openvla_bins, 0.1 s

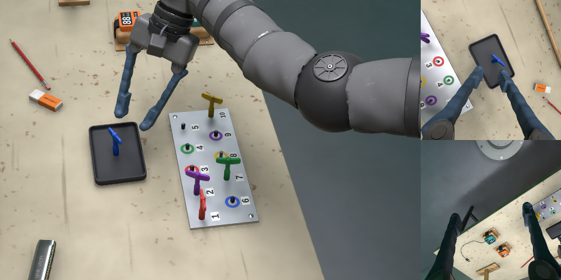R 200 -297 1199, -4 70 72, -30 67 -68, 124. L -124 -42 1158, -37 84 40, -89 -45 12, 30. Camera 1678, 5 -70 -72

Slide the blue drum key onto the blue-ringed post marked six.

128 128 128 128 128 128 255 128 126 127 138 122 120 62
